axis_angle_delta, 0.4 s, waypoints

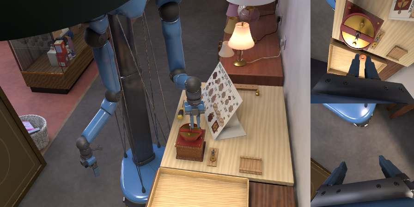R 132 -449 701, 0 0 -100, 98 22 0, 94. L 495 53 1034, 18 -11 -98, 54 84 1, 19. Base. Camera 1445 -656 2111, -70 37 -61, 53 84 -10

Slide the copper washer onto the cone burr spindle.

right position: 0.0 0.0 0.0
left position: -4.5 -0.1 -0.8; rotation: 0.08 0.68 0.72 3.0; gripper: 0.0
base: 0.0 0.0 0.0
